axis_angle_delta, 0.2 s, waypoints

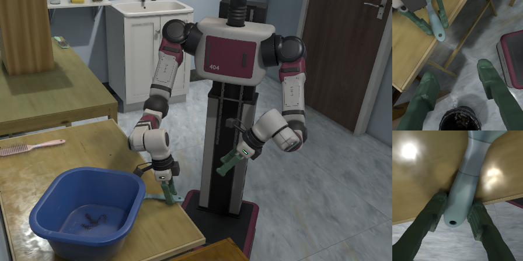R 501 -76 17, -4 22 -97, -99 -17 0, 28. L 451 78 142, 3 -57 -82, -100 -2 -3, 50. Camera 1482 229 850, -84 -20 -50, -27 96 6

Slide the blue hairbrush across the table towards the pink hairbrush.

right position: -0.3 -1.8 0.6; rotation: 0.00 0.01 1.00 1.0; gripper: 0.0
left position: 0.1 0.0 -0.1; rotation: -0.04 0.98 -0.17 0.1
